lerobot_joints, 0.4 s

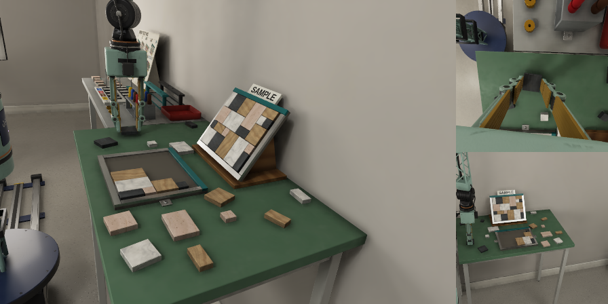R joints 27 36 134 0 10 -111, 514 -247 39, 0 0 -100, 99 -10 0, 50. Torso joints 164. Base. Camera 309 -1283 384, 46 80 -38, 88 -47 8
{"j1.pos": 27.0, "j2.pos": 35.8, "j3.pos": 134.1, "j4.pos": -0.2, "j5.pos": 10.1, "j6.pos": -110.9, "grip.pos": 28, "t1.pos": 163.9, "forward.pos": 0.0, "left.pos": 0.0, "turn_left.pos": 0.0}

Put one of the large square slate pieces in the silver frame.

{"j1.pos": 32.2, "j2.pos": 33.5, "j3.pos": 132.4, "j4.pos": 0.1, "j5.pos": 14.0, "j6.pos": -117.5, "grip.pos": 26, "t1.pos": 164.0, "forward.pos": 0.0, "left.pos": 0.1, "turn_left.pos": 0.0}
